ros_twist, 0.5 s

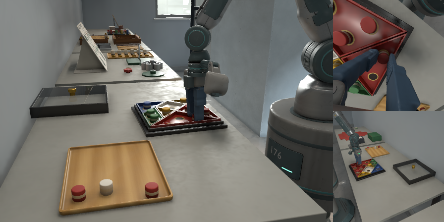R 372 -171 41, 1 9 -100, 0 100 9, 26. Base. Camera 854 653 394, -38 -86 -33, -91 41 0

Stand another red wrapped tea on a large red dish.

twist: {linear: {x: 0.000, y: -0.001, z: 0.000}, angular: {x: 0.00, y: 0.00, z: 0.00}}
gripper: {position: 0.041}
cmd_vel: {linear: {x: 0.000, y: 0.000}, angular: {z: 0.000}}
